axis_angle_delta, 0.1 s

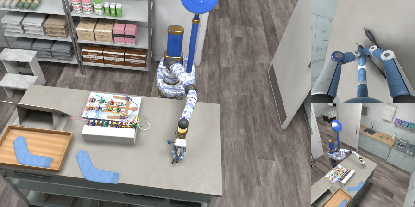R 855 112 32, 70 -5 -71, -71 6 -70, 1, tips 0 -5 143, 10 2 145, -10 3 145. Base. Camera 1854 46 1796, -64 -6 -76, -12 99 1

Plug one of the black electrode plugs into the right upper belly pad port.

position: 0.0 0.0 0.0; gripper: 0.0; thumb: 0.0 0.7 -0.4; index: -1.8 -0.7 -1.2; middle: 1.8 -0.7 -1.1
base: 0.0 0.0 0.0
